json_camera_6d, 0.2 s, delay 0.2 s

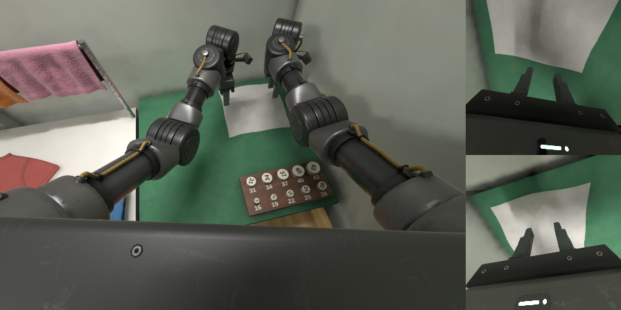R 153 -247 752, 0 48 88, 20 86 -47, 42. L -29 -214 733, 0 48 88, 20 86 -47, 42. Base. Camera 1433, 0 -48 -88
{"right": {"position": [0.153, -0.247, 0.752], "rotation": [0.979, -0.179, 0.099, 0.204, 0.861, -0.466], "gripper": 0.042}, "left": {"position": [-0.029, -0.214, 0.733], "rotation": [0.979, -0.178, 0.101, 0.204, 0.861, -0.466], "gripper": 0.042}, "base": [0.000, 0.000, 0.000]}

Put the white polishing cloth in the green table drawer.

{"right": {"position": [0.153, -0.228, 0.787], "rotation": [0.979, -0.179, 0.099, 0.205, 0.861, -0.466], "gripper": 0.042}, "left": {"position": [-0.029, -0.194, 0.770], "rotation": [0.979, -0.177, 0.101, 0.204, 0.861, -0.466], "gripper": 0.042}, "base": [0.000, 0.000, 0.000]}
